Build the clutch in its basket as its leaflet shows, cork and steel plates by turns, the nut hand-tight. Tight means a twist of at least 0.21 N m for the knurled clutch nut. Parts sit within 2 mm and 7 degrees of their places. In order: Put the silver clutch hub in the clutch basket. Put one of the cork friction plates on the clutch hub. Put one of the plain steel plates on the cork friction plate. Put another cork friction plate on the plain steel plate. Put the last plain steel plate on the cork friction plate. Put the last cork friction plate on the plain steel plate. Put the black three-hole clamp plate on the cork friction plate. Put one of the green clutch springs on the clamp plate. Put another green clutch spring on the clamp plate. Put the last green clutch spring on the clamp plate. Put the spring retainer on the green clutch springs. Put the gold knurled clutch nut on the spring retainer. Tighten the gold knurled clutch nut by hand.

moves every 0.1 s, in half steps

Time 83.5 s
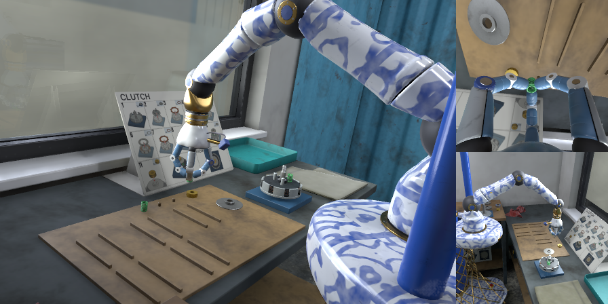C515 R491584487500600500415500447012t500485632i512506632m488506632e535478434

R612470566500508500500e552460531
R612470566501508498500
R612470566499510497500
R611470568499510497500
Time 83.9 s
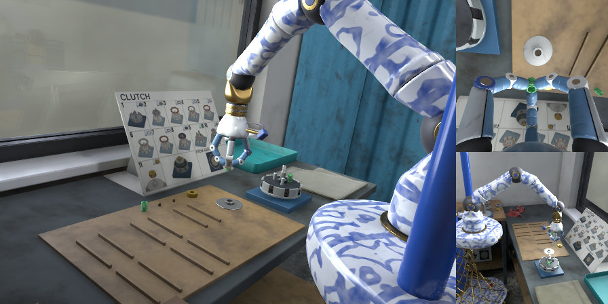C515 R516578501500600500412500453012t500485632i512506632m488506632e547470441

R611470568500508500500
R611472565500508500500
R605476562499508497500e544496529
R596484558499506497500e537504528
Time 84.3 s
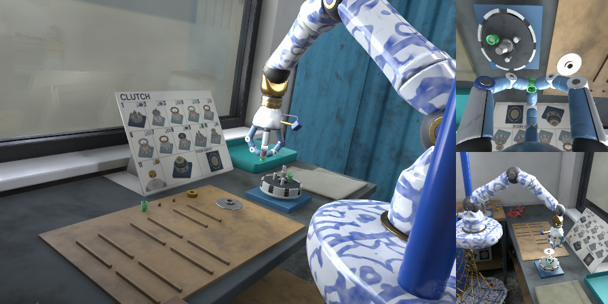C515 R539572515500600500409500458012t500485632i512506632m488506632e558467448

R574504544e529510526
R553520529500502500500e520516523
R528528516
R510530507
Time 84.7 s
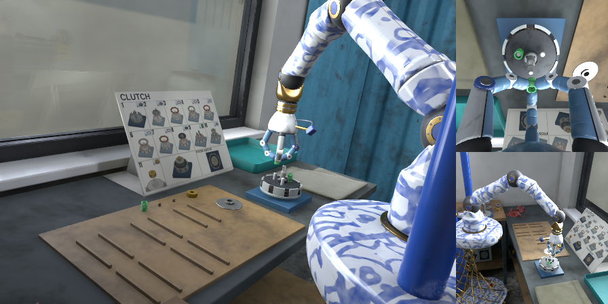C515 R549576521500600499408500460012t500485632i512506632m488506632e563470453

R502530501
R498528499
R498516499
hold
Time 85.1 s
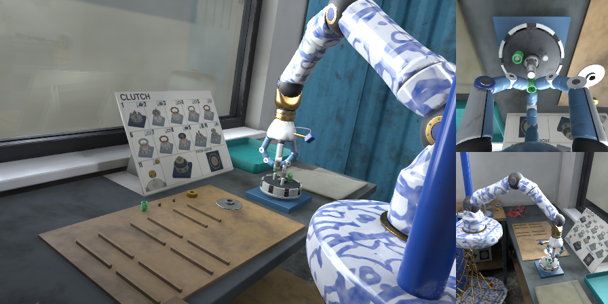C515 R549581521500600499408500460012t500485632i512506632m488506632e563473455

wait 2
R500500500
R500500500502500501500
R500502500
R500504500
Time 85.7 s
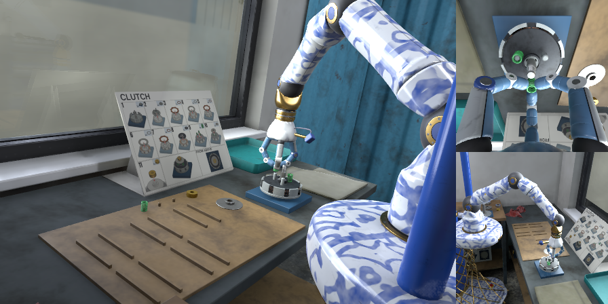C515 R549581521500600500408500460012t500485632i512506632m488506632e563472455

R500508500
R500510500
R500510500
R500510500
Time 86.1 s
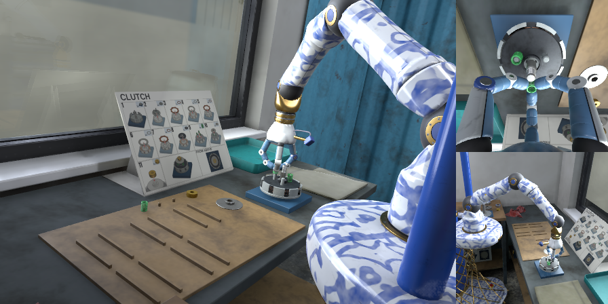C515 R549583521500600500408500460012t500485632i512506632m488506632e563473455

R500510500
R502510501
R502510501
R500508500
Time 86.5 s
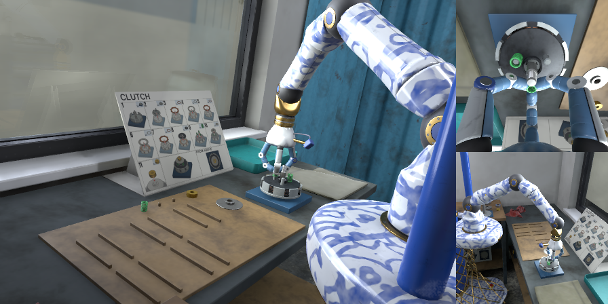C515 R549586521500600500408500460012t500485632i512506632m488506632e563475456

R500508500
R500510500
R500510500
R500508500
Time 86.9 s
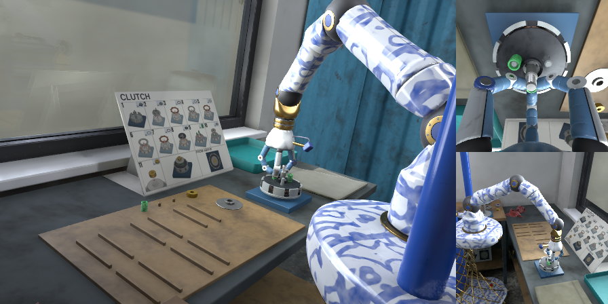C515 R549588521500600500408500460012t500485632i512506632m488506632e562476457

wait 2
R500500500t500502500i496498498m504498498
R500498500t500501500i498499499m501499499
Rt500499500i501500500m499500500
R500498500t500499499i501501500m499501500
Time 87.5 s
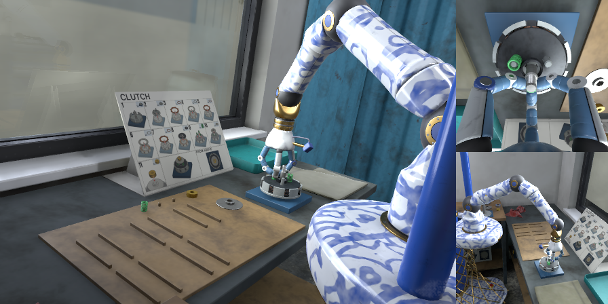C515 R549588521500600500408500460013t500484632i513506632m487506632e562476457

R500496500t500498500i501501500m499501500
R500494500t500497500i502501500m498502500
R501480498t500494500i506504500m494504500
R501462498t500492500i508505500m491505500
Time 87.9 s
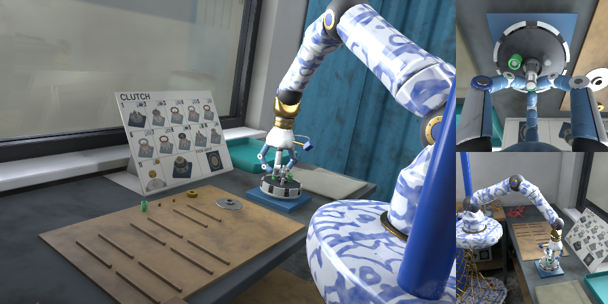C515 R549587521500600500408500460018t500481632i515507633m486508632e563475456

R497440496i507505500
R492432494m496503500
R472446484500502500500
R451472468e472482470
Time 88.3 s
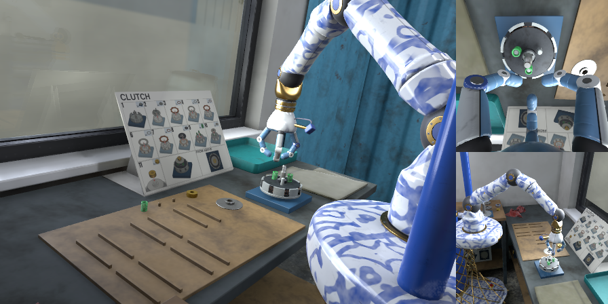C515 R548574520500600501408500460035t500474632i522513633m478512632e563468451

R428496452498504499500
R409510440498506499500
R398516435500506500500
R394518431500506500500
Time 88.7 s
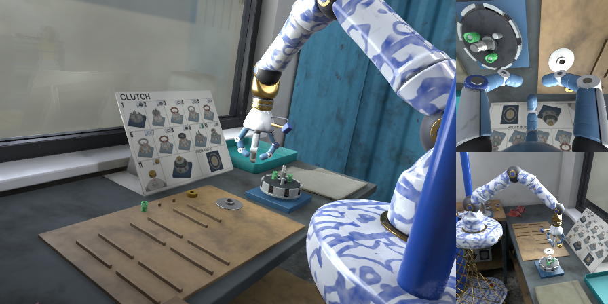C515 R528574507500600501407500464036t500474632i522513633m478513632e553466444

R393518428500506500500t500500501
R394518431499508502500e444516460
R394518431499508502500
R392518430499506502500
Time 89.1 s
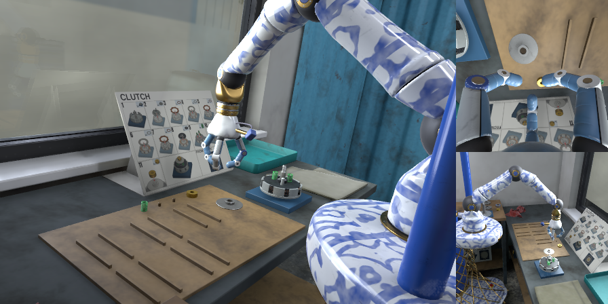C515 R504578492500600500405500469036t500474633i523513633m478513632e541470435

R394518431499506502500
R395518429500508500500
R395518429500506500500
R396522431499504502500
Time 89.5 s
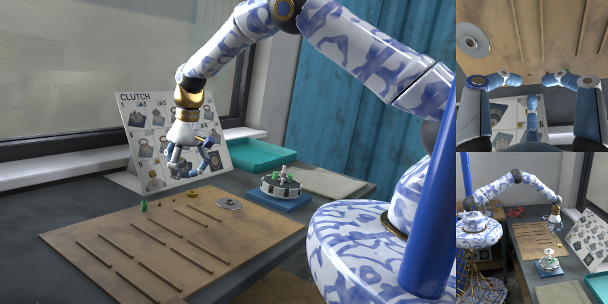C515 R481583476501600500403501474036t500474633i523513633m478513632e530478427

R409532440499504502500e457556469
R428542452
R456544471
R482540491
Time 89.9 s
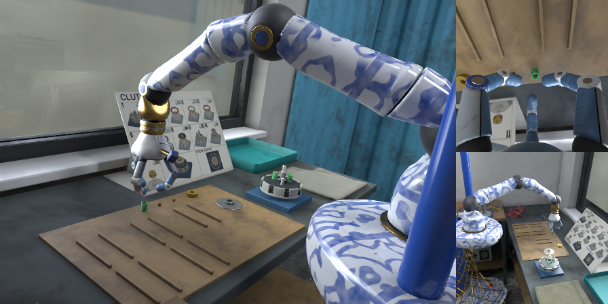C515 R466590466501600500403501476036t500474633i523513633m478513632e522490423

R495524497
hold
hold
hold
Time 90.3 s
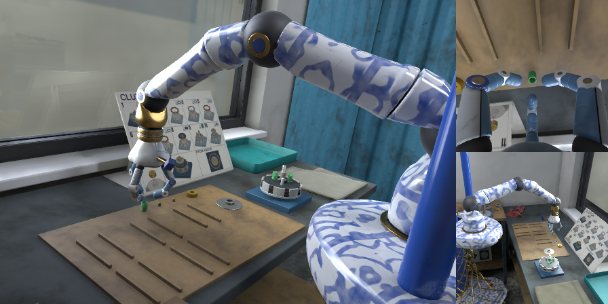C515 R464594465501600500403501476036t500474633i523513633m478513632e522492423

hold
R500508500t500503500i498499500m502499500
R500518500t500505500i496498500m504497500
R500522500t500505500
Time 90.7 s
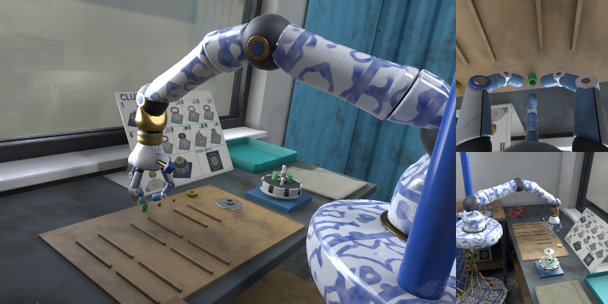C515 R464597465501600500403501476030t500478633i520512633m480511632e521493423

R500522500501500503500t500504500i496497500m504497500
R500518500t500503500i496497500m504498500
R500514500t500503500i496497500m504498500
Rt500504500i495498500m504498500
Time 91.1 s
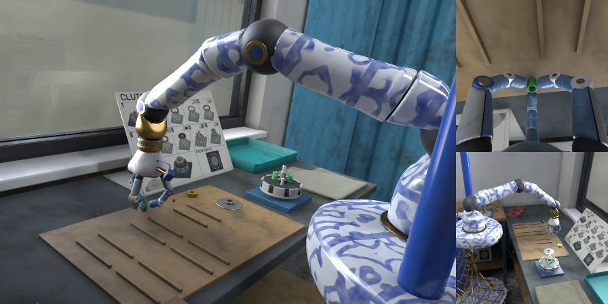C515 R464600465499600500403499476021t500481633i516509633m484509633e521495424

Rt500504500i495498500m504498500
Rt500504499i495498500m504498500
Rt500505499i496497500m504498500
Rt500501499i498499499m502499499
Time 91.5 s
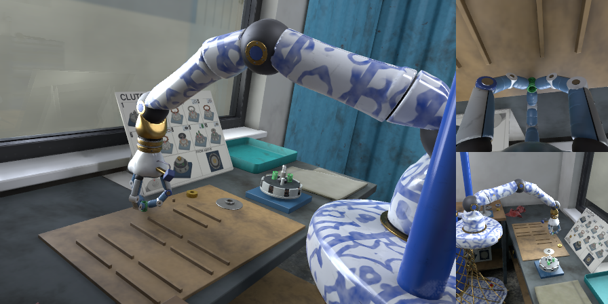C515 R464600465499600500403499476013t500486633i512507634m488507633e521496424

Rt500502497i496497496m504497496
Rt500503497i494497495m505497495
Ri495497496m505497496
hold
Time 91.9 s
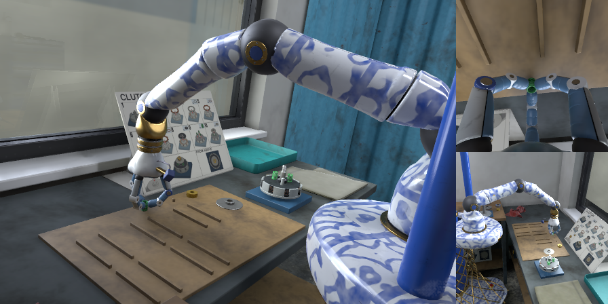C515 R464600465499600500403499476012t500485632i512507632m488507632e521496424

Rm504498498
R500498500
R500488500
R502472501
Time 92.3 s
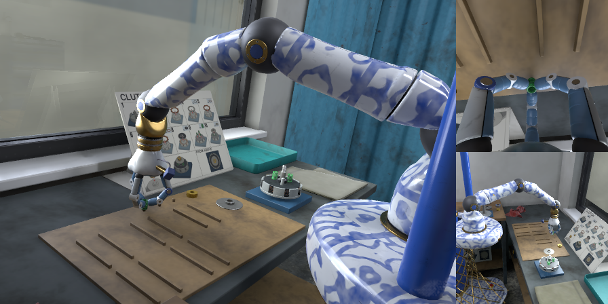C515 R464599465499600500403499476012t500485632i512507632m488507632e521495424

R512456504
R522444509
R548448524
R577460539499498497500
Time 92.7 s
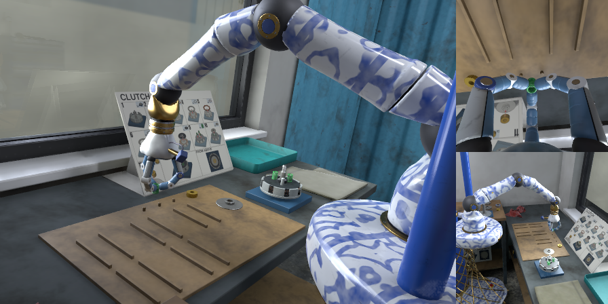C515 R472588469499600500403499476012t500485632i512507632m488507632e525484424

R598468550499496497500e540442518
R609472555499494497500e545446523
R612474557500492500500e551448528
R613476560500492500500
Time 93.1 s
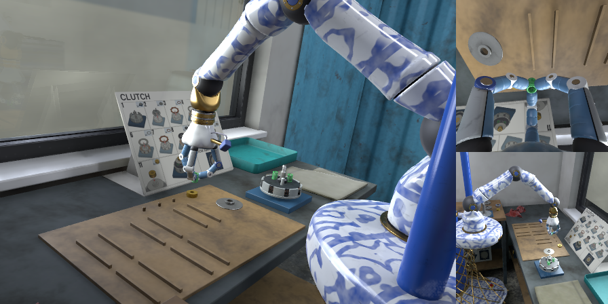C515 R495582481499600500404499471012t500485632i511507632m488507632e535472429

R616474559499492497500
R614474558499492497500
R613474560501494498500
R613476560501494498500
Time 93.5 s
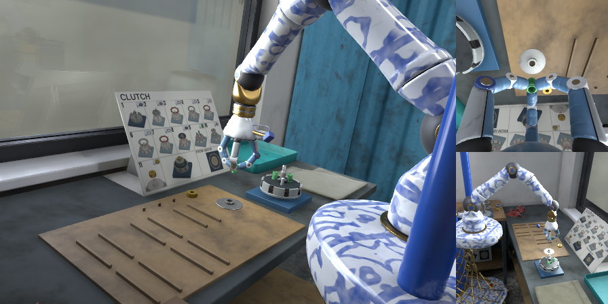C515 R520576494499600501406499466012t500485632i511507632m488507632e549463436

R614476558499492497500e551482528
R613476555499492497500e550486525
R607478554e549490527
R598486550501496498500e545496527
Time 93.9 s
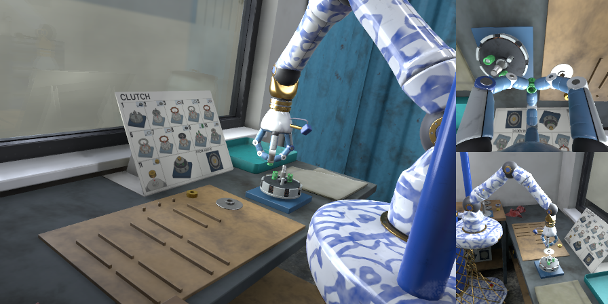C515 R545572506500600500408500461012t500485632i511507632m488507632e560460442

R573502537e532504525
R548520524e517512524
R525528513e503516520
R509530505500500500500
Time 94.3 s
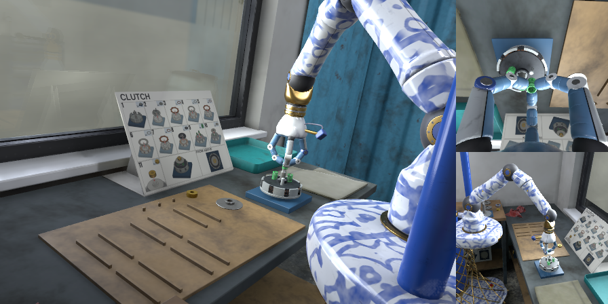C515 R554575511500600500408500460012t500485632i511507632m488507632e565462447

R500530500
R500526500
R500516500
Rm504497497
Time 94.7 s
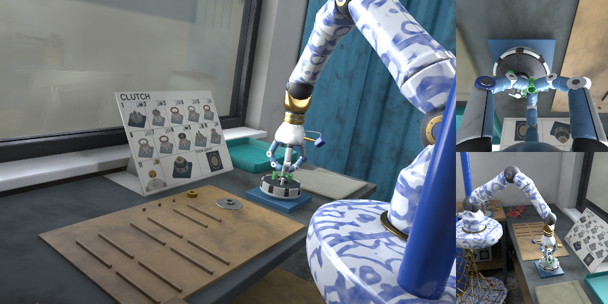C515 R554581511500600500408500460012t500485632i511507632m488507632e565465450

hold
hold
R500500500
R500502500
R500504500
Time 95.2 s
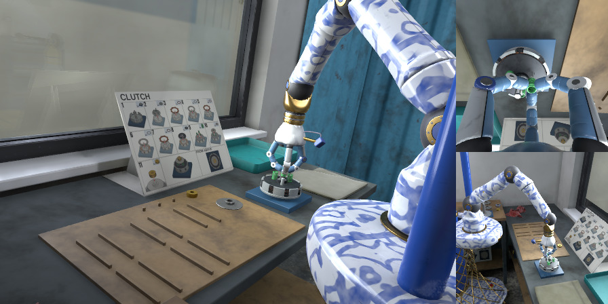C515 R554581511500600500408500460012t500485632i511507632m488506632e565465450

R500508500
R500510500
R500508500
R500508500
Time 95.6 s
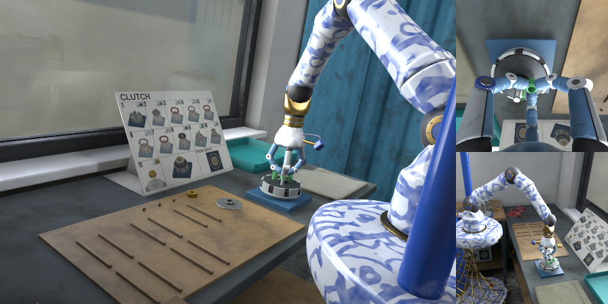C515 R554583511500600500408500460012t500485632i511507632m488506632e565466451

R500510500
R500510500
R500508500
R501508498
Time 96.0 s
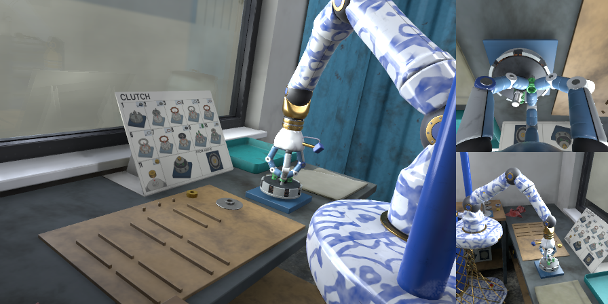C515 R554585511500600500408500460012t500485632i511507632m488506632e564467451

R501510498
R500510500
R500510500
R500506500
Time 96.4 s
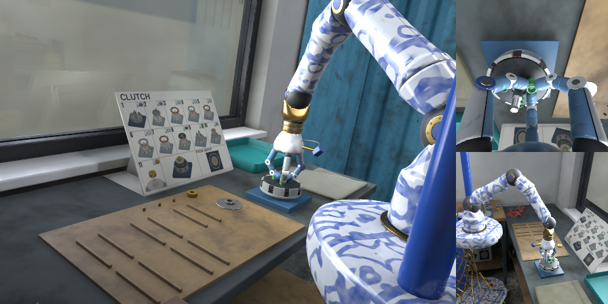C515 R554587511500600500408500460012t500485632i511507632m488506632e564468452

R500502500
hold
hold
Rt500502499i498498498m502499498
R500498500t500501500i499500500m501500500
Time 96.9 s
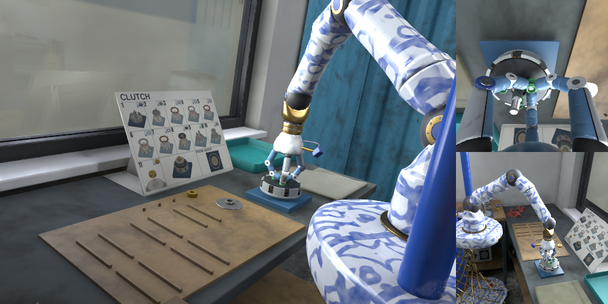C515 R554588511500600500408500460012t500485632i512507632m488507632e564468452

R500496500t500499500i501501500m499500500
R500496500t500498500i501501500m499501500
R500496500t500497500i502501500m498501500
R500494500t500497500i503501500m498501500
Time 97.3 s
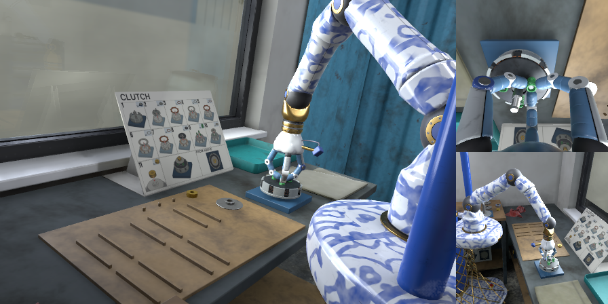C515 R554587511500600500408500460017t500482633i513508632m486508632e564468452

R500480500t500492500i508504500m493504500
R501462498t500490500i510506500m490506500
R497444496500502500500
R491434495500506500500i505503500
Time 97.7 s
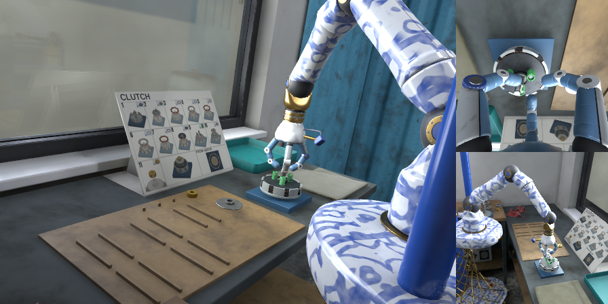C515 R553577510500600500408500461038t500472633i523513632m477513632e565463449

R474450485498514499500
R450476475498522499500e468490470
R426506465500534500500e449506472
R407530453500546500500e438518471
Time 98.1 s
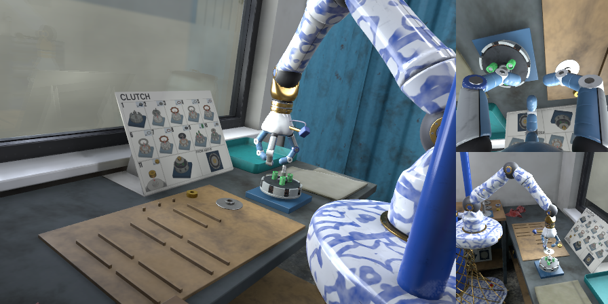C515 R541574504500600500402500482040t500472633i524514632m476514632e559461442

R401546448499554502500e432528475
R402556450499554502500
R416566457499542502500
R436568467499526502500
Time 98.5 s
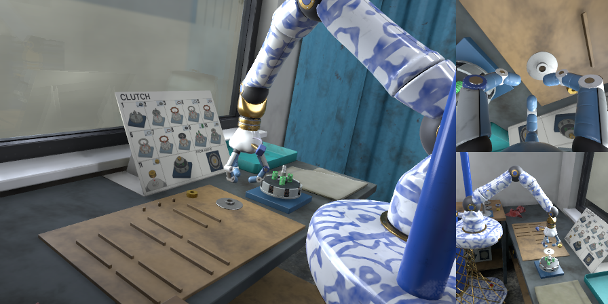C515 R521588494500600500401501517040t500472633i524514632m476514632e545469438

R463558481500512500500
R484544492502504501500
R496524498
hold
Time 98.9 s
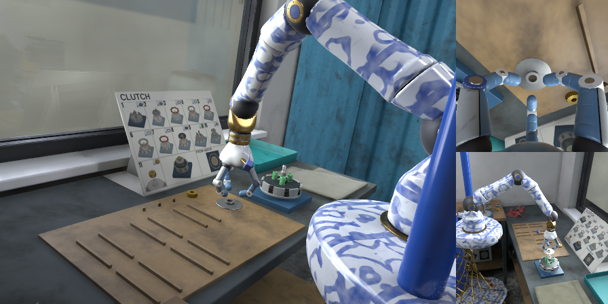C515 R518596492500600500402500520040t500472633i524514632m476514632e540475439

hold
hold
R500510500t500506500i496498500m504498500
R497522501
R497528501t500505500i496498500m504498500
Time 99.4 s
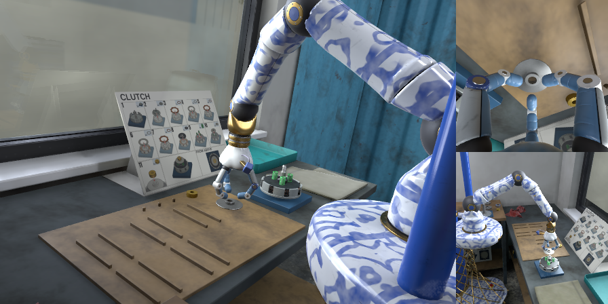C515 R517597492500600500402500520036t500475633i523513632m477513632e540477440

R499528502t500503500i496498500m504498500
R502522501t500503500i496498500m504498500
R500514500i496497500m504498500
R500506500t500503500i498499500m504498500
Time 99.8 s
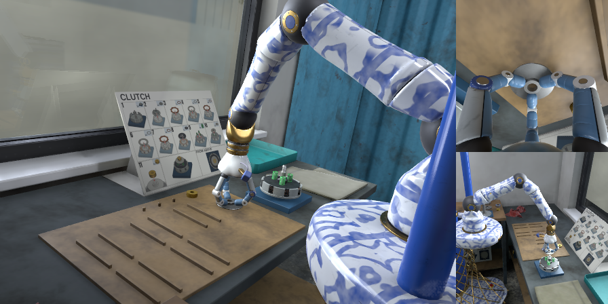C515 R517603492500600500402500520025t500479633i518511632m482510632e539480441

R500504500t500501499i497498499m503499499
Rt500505496i491495494m508495494
Rt500509494i486492490m514492490
Rt500510494i485491490m515492490
hold
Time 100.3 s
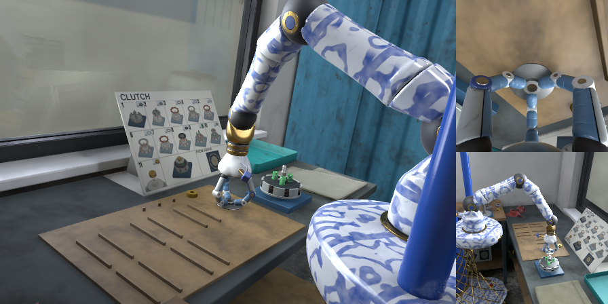C515 R517603492500600500402500520023t500481631i517510631m483509631e539480441

R500500500
R501490498
R503476499
R505458503
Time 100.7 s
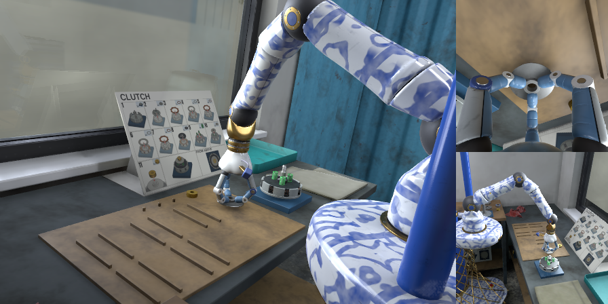C515 R518601492500600500402500520022t500481632i517509632m484510631e539478441

R512442508e512468486
R532432521e522460491
R553426533e537458503
R570426547e546462512
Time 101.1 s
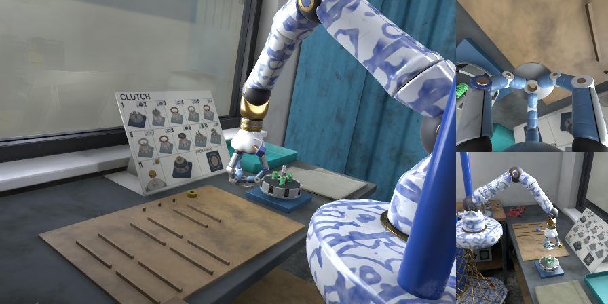C515 R526584498500600500402500520022t500481632i518509632m485510631e545469439

R582432555e548470515
R589444559i484493489m512491490
R593458560
R584474556
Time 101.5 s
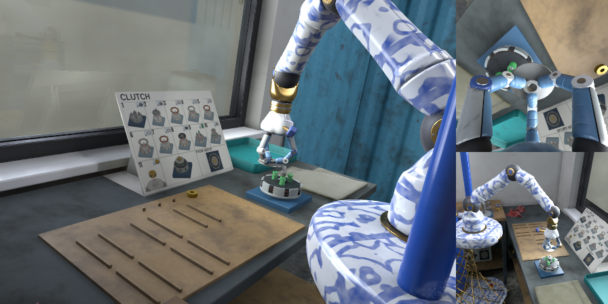C515 R545573511500600500402500520022t500480632i517509632m484509631e556464444

R572490548
R550504534
R529514519
R510510507
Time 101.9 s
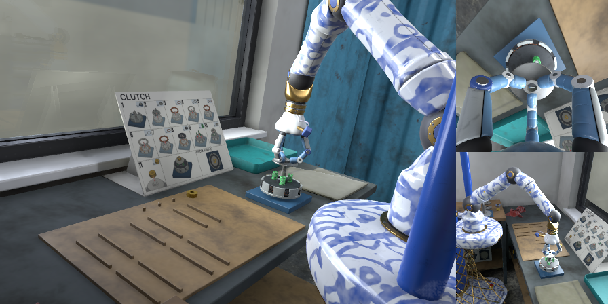C515 R555575517500600500402500520022t500480632i517509632m484509631e562466449

R504502502
hold
hold
R499502502
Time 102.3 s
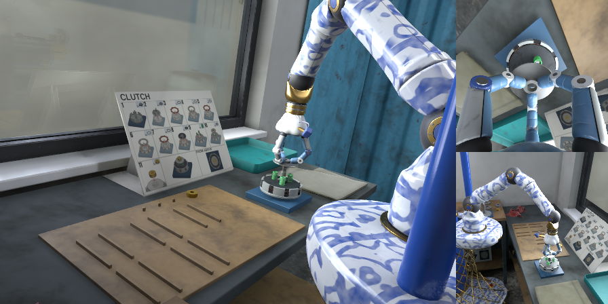C515 R555575517500600500402500520022t500480632i517509632m484509631e562467450

R499506502
R499512502501500498500
R499518502i484494489m512490490
R500522500
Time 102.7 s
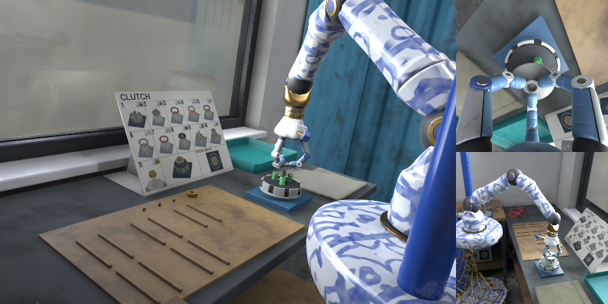C515 R555578518501600500402501520022t500480632i517509632m484509631e561468451

R500520500
R500512500
hold
hold
hold
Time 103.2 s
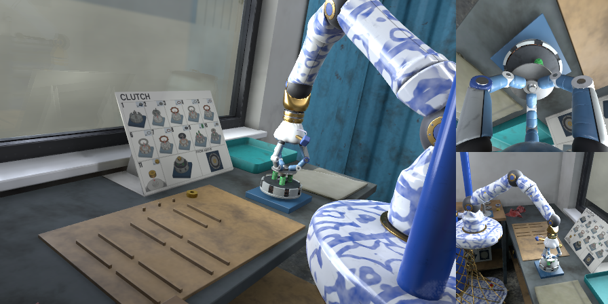C515 R555581518501600500402501520022t500480632i516510631m483509632e561470452

R498500499
R499502497499500502500
R499504497
R500508500
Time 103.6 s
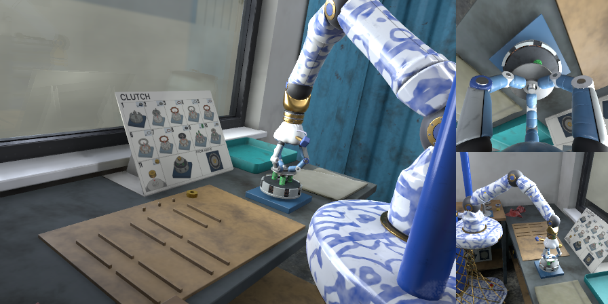C515 R554582517500600500402500520022t500480632i516510631m483509632e561470452

R500510500
R500510500e492508503
R500508500
hold
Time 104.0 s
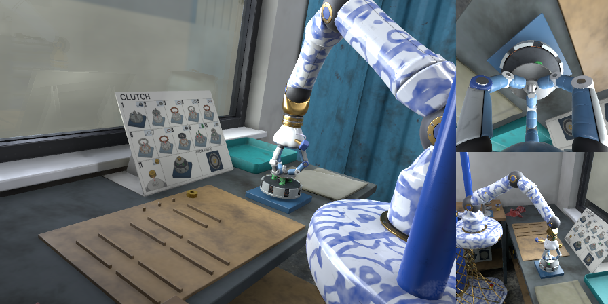C515 R554584517500600500402500520022t500480632i516509631m483509632e560472453

Ri486493490
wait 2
Rt500506497i491495495m509494494
R500498500t500501499i498499499m502499499
R500496500t500499500i501500500m499500500
